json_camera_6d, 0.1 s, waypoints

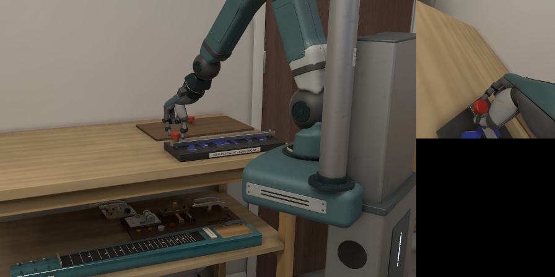R -95 -17 1535, -1 97 26, -70 -19 69, 21, tips 13 21 124, 18 70 125, 6 44 69. Base. Camera 454, 1 -97 -26
{"arm": {"position": [-0.095, -0.017, 1.535], "rotation": [-0.713, 0.178, -0.678, -0.701, -0.189, 0.688], "gripper": 0.021, "thumb": [0.013, 0.021, 0.124], "index": [0.018, 0.070, 0.125], "middle": [0.006, 0.044, 0.069]}, "base": [0.000, 0.000, 0.000]}

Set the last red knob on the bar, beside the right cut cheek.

{"arm": {"position": [-0.095, -0.018, 1.535], "rotation": [-0.718, 0.172, -0.674, -0.696, -0.196, 0.691], "gripper": 0.020, "thumb": [0.014, 0.022, 0.124], "index": [0.016, 0.072, 0.125], "middle": [0.006, 0.043, 0.074]}, "base": [0.000, 0.000, -0.001]}
